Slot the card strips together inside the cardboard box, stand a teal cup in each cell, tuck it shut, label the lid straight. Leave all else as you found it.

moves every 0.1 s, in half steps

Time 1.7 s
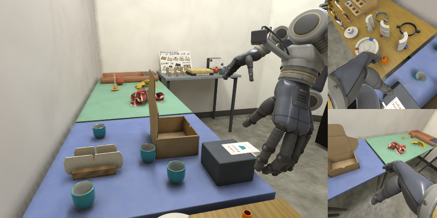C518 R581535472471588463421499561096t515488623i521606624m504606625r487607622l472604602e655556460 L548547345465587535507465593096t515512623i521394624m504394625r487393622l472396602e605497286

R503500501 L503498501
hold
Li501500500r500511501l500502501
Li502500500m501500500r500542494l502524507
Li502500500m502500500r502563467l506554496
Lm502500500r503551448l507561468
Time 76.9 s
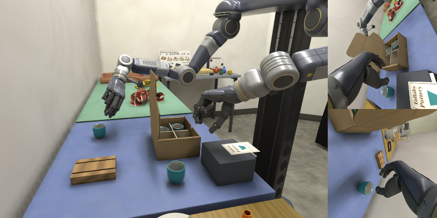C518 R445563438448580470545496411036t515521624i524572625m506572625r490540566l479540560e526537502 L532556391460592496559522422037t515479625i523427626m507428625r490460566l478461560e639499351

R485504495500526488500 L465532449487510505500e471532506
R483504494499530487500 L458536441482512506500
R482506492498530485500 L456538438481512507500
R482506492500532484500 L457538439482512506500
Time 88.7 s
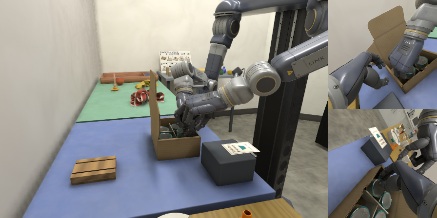C518 R520575411478597490536499407000t515541624i523554625m506551625r489543555l478542551e554552501 L521557393475592530596528494036t515479624i523428625m506428625r490460566l478461560e621480349

R501524502
R499512503
R501506502
hold
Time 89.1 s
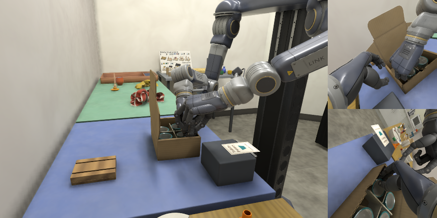C518 R520577411478597490536499407000t515541624i523554625m506551625r489543555l478542551e555553501 L521557393475592530596528494036t515479624i523428625m506428625r490460566l478461560e621480349

hold
hold
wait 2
Le503512498
Le518536499
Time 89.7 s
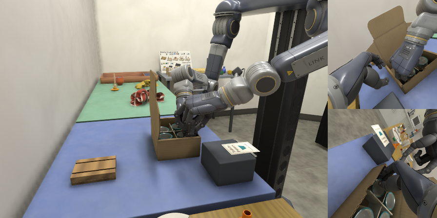C518 R520577411478597490536499407000t515541624i523554625m506551625r489543555l478542551e555553501 L520557393475592530596528494036t515479624i523428625m506428625r490460566l478461560e621481349

Le532562500
Le535578505
Le532584511
Rt499516494i499492496m500493497 Le531584517
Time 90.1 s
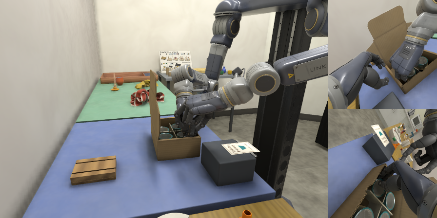C518 R520577411478597490536499407000t515541624i523554625m506551625r489543555l478542551e555552501 L521557393475592530596528494036t515479624i523428625m506428625r490460566l478461560e628496350

Le523584524
Le521580527
Le510556522
hold
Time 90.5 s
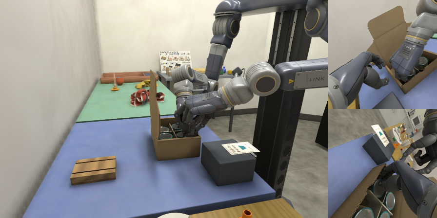C518 R520577411478597490536499407000t514541624i523553624m506552626r489543555l478542551e555553501 L521557393475592530596528494036t515479624i523428625m506428625r490460566l478461560e633512355

hold
hold
Rt500508497i499497499m500496498 L503498501502498499500
R499500503t500501500i500499500m500499500 L503498498503494498500
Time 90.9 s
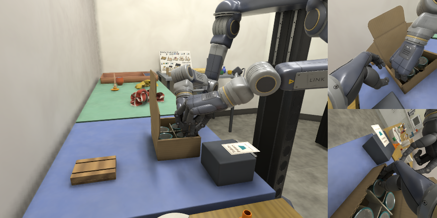C518 R520577411478597490536499407000t515541624i523554625m506552626r489543555l478542551e555553501 L521557393475592530596527496036t515479624i523428625m506428625r490460566l478461560e633512355

Rt500498500i500501500m500502500 L508498493508490498500
R501496502t500498500i500503500m500503500 L511496491514486496500
R501488502t499497500i500504500m500504500 L515496489518480494500
R501480502t500492500i500508500m500511500r500499502l500499501 L515496486519478493500
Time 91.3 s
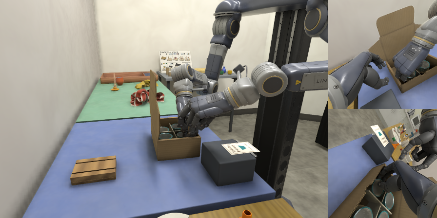C518 R520576411478597490536499407004t515537625i524557625m506556626r489543555l478542551e555553501 L523557391474589537597524510036t515479624i523428625m506428625r490460566l478461560e637513356

R501466502t500484499i500516500m500518499r500498506l501498505 L516496484521476492500
R502452503t500485499i500515500m500515499r500499504l501499504 L517496485521476492500
R499440505500502500500t500490500i500509501m500513500r501498504l501498504 L519498484521476492500
R495432508499506498500m500505500r500499505l501499504 L518498483520476491500
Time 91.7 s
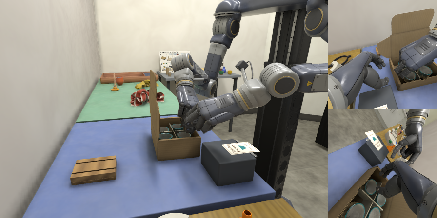C518 R520565411478597490535498406036t515522624i524572625m506574625r490540561l478539556e552551499 L527556387471584546594515531036t515479624i523428625m506428625r490460566l478461560e643516358

R489426513494512497500m500501500 L517496485521476492500
R483424522491520496500m500498500l500501503 L518496487521476492500
R477422528490526494500r500500502l500500501 L515496489518480492500
R473420532487530494500l500500501 L511498491513484495500
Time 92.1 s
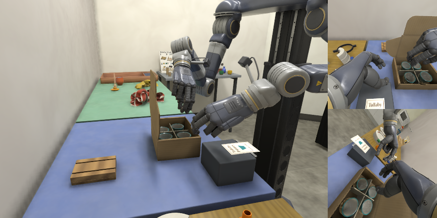C518 R516548415480597486520491402036t515521625i524572626m506573625r490540565l478539559e549550497 L530555384468579553588504548036t515479624i523428625m506428625r490460566l478461560e647519361

R469420534486532492500 L508498493510488497500e508498502
R469422534486534492500 L505498497505494497500
R469422534486534492500 L504498500502498499500
R465422535486532492500
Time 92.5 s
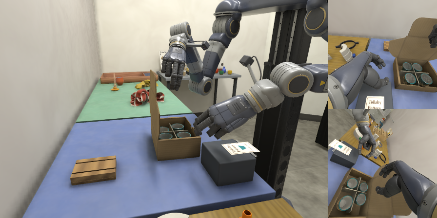C518 R509531422481596481494479402036t515521625i524572626m506572625r490540566l478539559e545548496 L531555383467577555586500552036t515479624i523428625m506428625r490460566l478461560e649519361

R460424535485532495500
R459426533485534495500 L499498503500500500500
R456430533486534492500
R451434531486532492500
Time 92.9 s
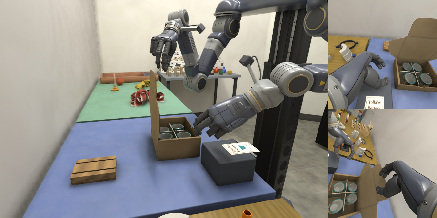C518 R499515429481595475468470410036t515521625i524572626m506572625r490540566l478539559e538543493 L531555383467577555586500552036t515479624i523428625m506428625r490460566l478461560e649519361

R452444528487528494500
R460454523491524496500
R471466517494518497500
R481478511495512499500
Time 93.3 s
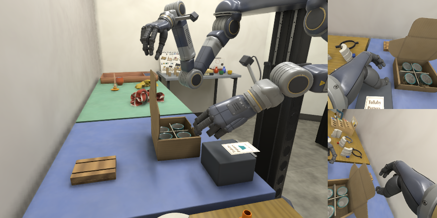C518 R491507433480594472454466418036t515521625i524572626m506572625r490540566l478539559e532538490 L531555383467577555586500552036t515479624i523428625m506428625r490460566l478461560e649519361

R491490508
hold
hold
hold
B498503498
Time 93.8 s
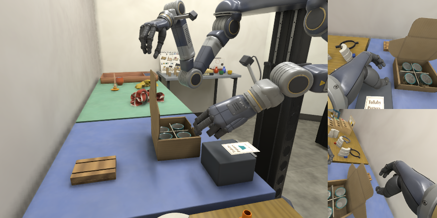C518 R490506434479594471452465420036t515521625i524572626m506572625r490540566l478539559e532538490 L531555383467577555586500552036t515479624i523428625m506428625r490460566l478461560e649519361

B492510490
B484519480
B476529470
B469538462
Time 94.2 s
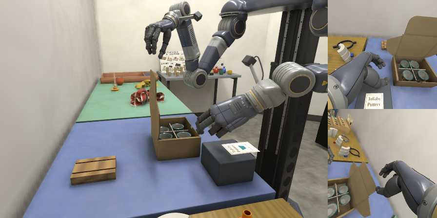C518 R496506438478594472448465422036t515521625i524572626m506572625r490540566l478539559e542538492 L534555385470577556588500547036t515479624i523428625m506428625r490460566l478461560e652519357

B464544456
B462548452
B461549450
B462547451
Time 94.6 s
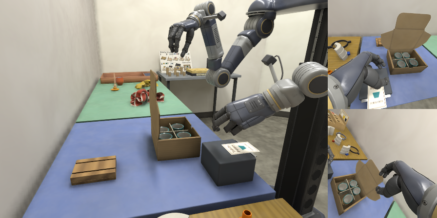C518 R517505446474593476437465431036t515521625i524572626m506572625r490540566l478539559e569538493 L547555388478577560594501534036t515479624i523428625m506428625r490460566l478461560e658519343

B465543456
R499500503 B470538462
B476530469
B483521478
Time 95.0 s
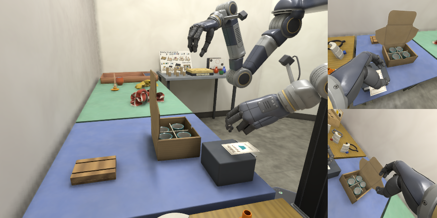C518 R534505450471593479430465438036t515521625i524572626m506572625r490540566l478539559e591538491 L557555389485577563597501522036t515479624i523428625m506428625r490460566l478461560e662519332

B491510489
hold
hold
hold
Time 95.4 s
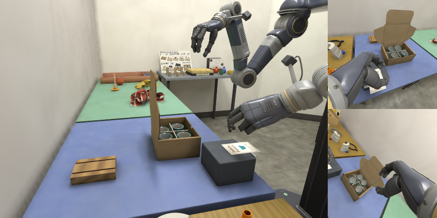C518 R536506451471594480428465440036t515521625i524572626m506572625r490540566l478539559e594538491 L558555390487577563598500520036t515479624i523428625m506428625r490460566l478461560e662519330

hold
hold
hold
hold
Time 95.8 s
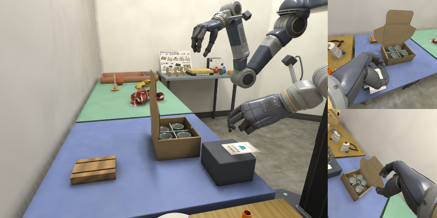C518 R537506451471594480428465440036t515521625i524572626m506572625r490540566l478539559e594538491 L558555390486577563598501520036t515479624i523428625m506428625r490460566l478461560e662519330

hold
hold
R501500502
R495500496500504500500 L494500506
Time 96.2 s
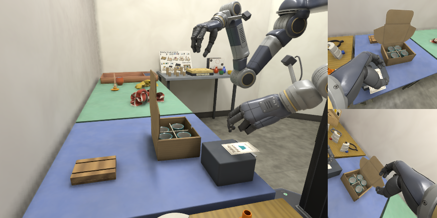C518 R536506451471594480428465440036t515521625i524572626m506572625r490540566l478539559e594538491 L558555390487577563598500520036t515479624i523428625m506428625r490460566l478461560e662519330

R484502489498506501500 L481504511
R467506480498512501500 L463508520500502500500
R453512472498516501500 L448512526
R440514461498522504500 L433514532500502500500
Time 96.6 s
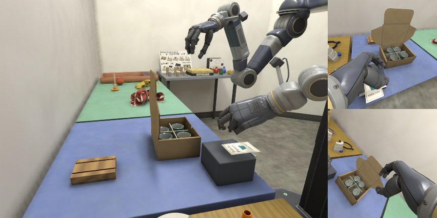C518 R529507447469593482424464446036t515521625i524572626m506572625r490540566l478539559e594537489 L550557394488577563598500519036t515479624i523428625m506428625r490460566l478461560e653520332

R430514455498526504500 L425516535500502500500e414496520
R425516451498528504500 L430514534498502501500
R424518450496528505500 L442512527499502503500
R425516451496528505500 L459508522
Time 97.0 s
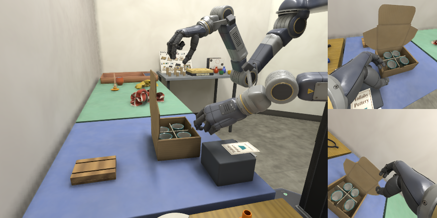C518 R512511436464592487415462464036t515521625i524572626m506572625r490540566l478539559e592534483 L535561400489577563599500517036t515479624i523428625m506428625r490460566l478461560e637519337

R428514452496528505500 L476504514
R436512459496524505500 L490500506
R447510466498520504500
R464506477498514504500 L501498502500500500500
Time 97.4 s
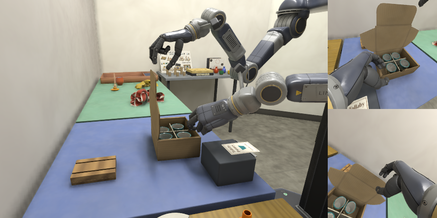C518 R498515427461592492411460480036t515521625i524572626m506572625r490540566l478539559e589527476 L531561402489577563598501517036t515479624i523428625m506428625r490460566l478461560e634519339

R479502487498510504500
R490500494
hold
R502500503500500500500
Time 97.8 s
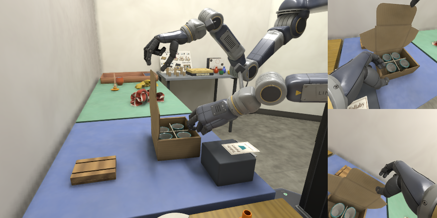C518 R494515425459591493410458484036t515521625i524572626m506572625r490540566l478539559e588526474 L531561402489577563599500517036t515479624i523428625m506428625r490460566l478461560e634519339

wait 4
R502498503
hold
hold
hold
R500504500t500506500i500494500m500495500 L504504502
R497512499 L504512502
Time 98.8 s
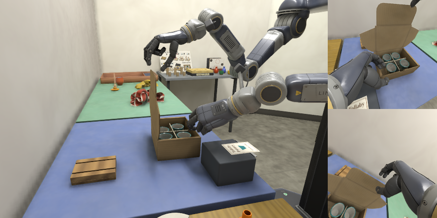C518 R494516425459591493410458484034t515522625i524571626m506571625r490540566l478539559e588526474 L531562402489577563599500517036t515479624i523428625m506428625r490460566l478461560e634520339

R492520498i500494500m500495500 L503520501
R487526498t500505500i500494500m500495500 L502524503
R488526500t500505500i500494500m500495500 L502524503e496504505
R491522501t500505500i500494500m500495500 L501520502
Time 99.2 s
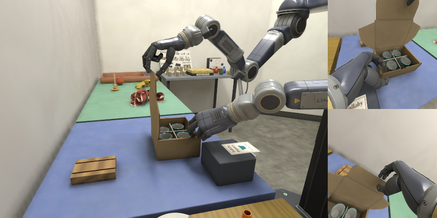C518 R492521424459591493410459484019t515529625i524563626m506564625r490540566l478539559e589527474 L531567402489577563599500517036t515479624i523428625m506428625r490460566l478461560e634522340

R497512502t500505500i500494500m500495500 L501510502
R501504502t500505500i500494500m500495500 L504510502m500498500
Rt500505500i500493500m500495500
Rt500505500i500493500m500495500 Lm499498501
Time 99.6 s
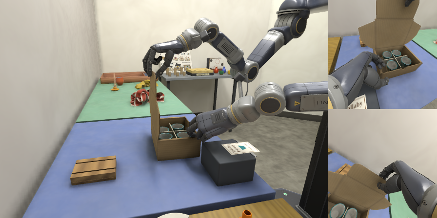C518 R491523424459591493410458484006t515535625i524555626m506558625r490540566l478539559e589527474 L531568402488576563598501517036t515479624i523428625m507429624r490460566l478461560e634522340

Rt500505500i500495499m500495500 L503508501m499498502
Rt500501500i500497499m500495500
Rt500503499i499496499m500499500 Lm498497502
Rt501511496i498492498m500497498r500500499l501500499 Lm498497502
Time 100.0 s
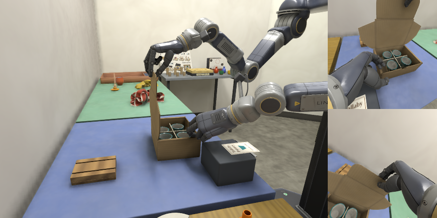C518 R491523424459591493410458484002t515536625i525553626m506553626r490540566l478539559e589527474 L531568402488576563599502517036t515479624i523428625m507429624r490460566l478461560e634522340

R504502502499500505500t502519493i497489496m499494496r500500497l501500497
R509504504497500511500t503524490i496486494m499492495 Lm498496502
R515508505496500521500r500500497l501500497
R520514507496500528500i496488495r500500497l501501497 Lm499496502
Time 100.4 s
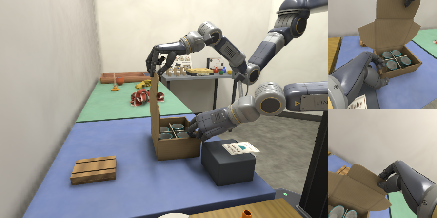C518 R492523425451587491414451485000t515538624i525552626m506552624r490540563l479539556e592532476 L531567402488576564599502517036t515479624i523428625m506429624r490460566l478461560e634522340

R523520507496500533500t502522491 Lm499496503
R523526507494500534500r500500497l500500498 Lm499496503
R518532508494502534500t502521492i496486495r500501497l500500498
R514540508494502534500 Lm499496502
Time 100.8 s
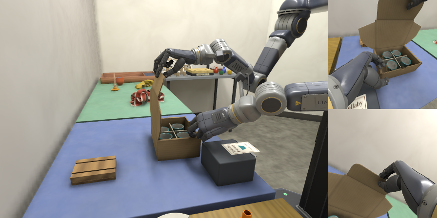C518 R497525425431571488430430488000t515540624i525553626m506553624r490540559l479539553e603543481 L532567402487576563598502517036t515479624i523428625m506428626r490460566l478461560e634522340

R511544507496500533500
R509542507496500533500r500501498l500501499
R508542505495500531500e531518521 Lm498495502
R506542506495500531500e513510530
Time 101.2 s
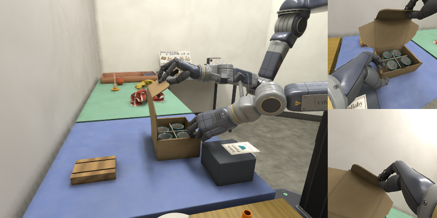C518 R499531426415551485449414492000t515539624i525552626m506552623r490541557l479540552e613549485 L531567402487576564599502517036t515479624i523428625m506429625r490460566l478461560e634522340

R503542505495500531500r499501499l500501499e499504531
R500542504494500534500
R498540504494500534500i495487494m500495498r500501499
R497538502495500531500 Lm499494501
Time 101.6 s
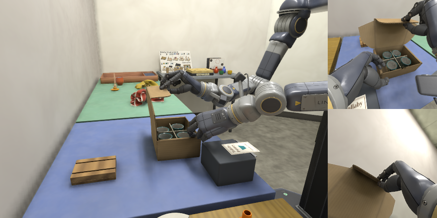C518 R500537426405528483473404496000t515538625i525551626m506552623r490542556l478541551e611548491 L531567402487576564598502517036t515479624i523428625m506429625r490460566l478461560e634522340

R497532502497500523500
R497524502497500515500
R497516502500500507500 Lm499494502
hold
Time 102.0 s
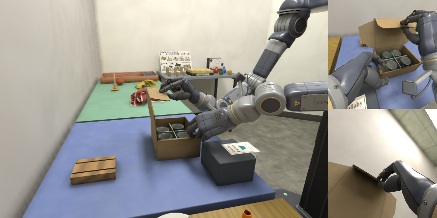C518 R500540426402513483487401498000t515539625i525552626m506553624r490542556l478541551e606546490 L531567402488576563599502517036t515479624i523428625m506428625r490460566l478461560e634522340

Lm499493503
hold
Rt501518493i496488495m500495498
Rt500507498i498495499m500498500
Rt500499500i500501500m500501500
Rt500498500i500502500m500502500
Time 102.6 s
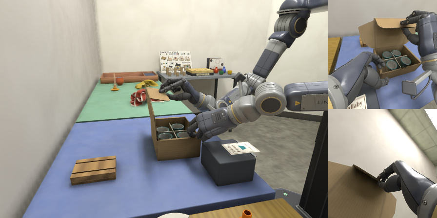C518 R500540426402514483486401498001t515538625i525554627m506554624r490542556l478541551e606546490 L531567402488576563599502517036t515479624i523428625m506428625r490460566l478461560e634522340

R499504503t500497500i501506501m500503500
R499498503t500497499i500503499m500504500
R499494503t500490500i500514499m500512501r500498503l501498502
R502488503t500486500i499520497m500516501r500498506l501498505 L503508501
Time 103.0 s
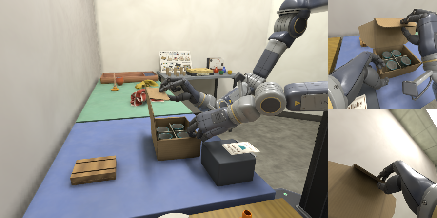C518 R500540426403515483486401497012t515533624i525559627m506560624r490542557l478541551e607546490 L531567402488576563599502517036t515479624i523428625m506428625r490460566l478461560e634522340

R505482504i499520496m500515501r500499505l500498505 L503506501m499492503
R513474511i498513497m500511500r500500503 L501496502
R525468518i499501501m500507500r500500502l500500502 L499484498
R530466527i500495502m500502500r500500502 L491468484502498499500
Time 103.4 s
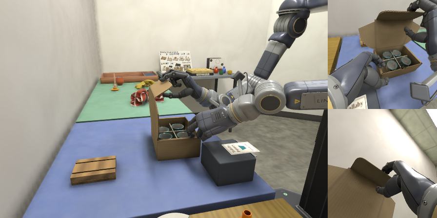C518 R502535428403515483485401497041t515521625i523579624m506577625r490541562l478539556e611549493 L531566402489577563599501517039t515479624i523428625m506422628r490460566l478461560e634521340

R530468531497500499500m500497500r500500502l501500502 L483456468503496501500m500503499
R527472535494498494500m500495500r500500502 L475450450505492504500m501506498
R523476535492494486500r500500502l500500502 L466448439509488507500m501506498
R516480539488492479500i500499500r500500502 L459448434514484508500e497490495
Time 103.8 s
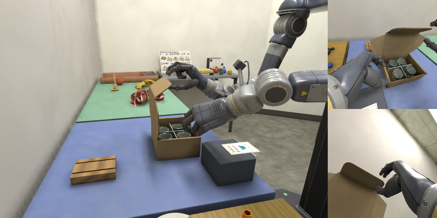C518 R507530434403518482481402500037t515521625i524573625m506574625r490540564l479539558e620552497 L526557394484574565598502522037t515479624i523428625m506425626r490460566l478461560e634518338

R512484540485492474500l500500501 L456450433515482510500e495492499
R506488538484490472500 L454452437515480510500e490496503
R502490538481490472500 L452456447515480510500e483498507
R497494534482490473500 L456466465512482509500
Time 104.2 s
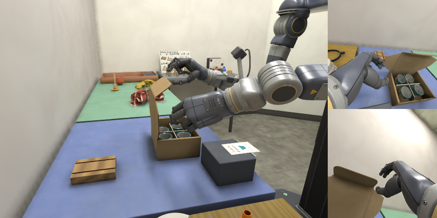C518 R509527443412536471460409510036t515521625i524572625m506573625r490541566l479539559e627554498 L514545378469564570593505537036t515479624i523428625m506427626r490460566l478461560e632517338

R493498527486490476500 L462476483509486507500
R489498525488492479500 L465482492508490505500
R485500525487492478500 L469488502506492503500
R485504525486492476500 L470492513505494504500
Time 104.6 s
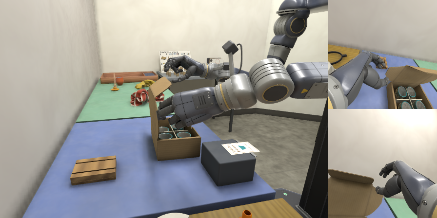C518 R507527448421547460444419516036t515521625i524572625m506573625r490541566l479539559e626554499 L506541376460558571589506545036t515479624i523428625m506427626r490460566l478461560e627516341

R481508527485492474500 L477494516502496503500
R477510528483490471500
R472512528482488469500
R471514526482488469500
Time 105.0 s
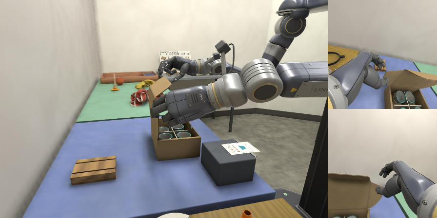C518 R502530453435556449427435520036t515521625i524572625m506573625r490541566l479539559e618551508 L502540377458557571588507546036t515479624i523428625m506427626r490460566l478461560e625516342

R471514526482488469500
R469514525481488467500e447462556
R470514524479488468500e448456554
R471514522479488468500
